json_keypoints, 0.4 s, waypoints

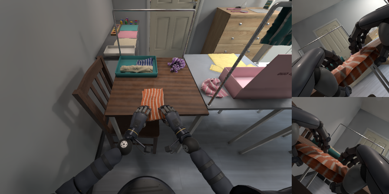R 493 -126 780, 75 31 -59, 54 22 81, 54, tips 15 12 125, 21 83 126, 4 80 125, -13 80 122, -27 81 109. L 497 -42 776, 71 -40 -59, -51 29 -81, 58, tips 15 -9 125, 21 -81 125, 4 -83 125, -13 -82 122, -27 -84 109. Base. Head -4 48. Camera 129 -6 1347, 67 -5 -74, -7 -100 0
{"right": {"points": [403.0, -163.3, 850.3, 472.7, -134.4, 750.0, 512.8, -117.8, 809.9], "thumb": [15.1, 12.4, 124.7], "index": [21.0, 82.9, 125.7], "middle": [4.0, 79.9, 125.4], "ring": [-12.8, 80.0, 121.9], "little": [-27.4, 81.4, 109.2]}, "left": {"points": [412.8, 5.4, 846.3, 477.5, -31.3, 744.5, 517.2, -53.6, 807.5], "thumb": [15.0, -9.4, 124.7], "index": [21.2, -81.3, 125.4], "middle": [3.9, -83.0, 125.3], "ring": [-12.8, -82.2, 121.8], "little": [-27.2, -83.9, 109.2]}, "base": [0.0, 0.0, 0.000], "head": [-0.071, 0.838]}

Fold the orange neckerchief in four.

{"right": {"points": [394.6, -163.9, 857.6, 465.7, -134.5, 760.6, 499.9, -120.2, 809.3], "thumb": [15.1, 18.5, 124.7], "index": [21.0, 75.6, 125.7], "middle": [4.0, 71.8, 125.4], "ring": [-12.8, 72.1, 122.0], "little": [-27.2, 73.7, 109.1]}, "left": {"points": [405.2, 7.4, 854.4, 471.5, -30.4, 756.7, 504.6, -48.9, 806.3], "thumb": [15.0, -19.0, 124.7], "index": [21.2, -73.2, 125.4], "middle": [3.9, -75.0, 125.3], "ring": [-12.8, -74.1, 121.8], "little": [-27.1, -75.5, 109.2]}, "base": [0.1, 0.0, 0.000]}
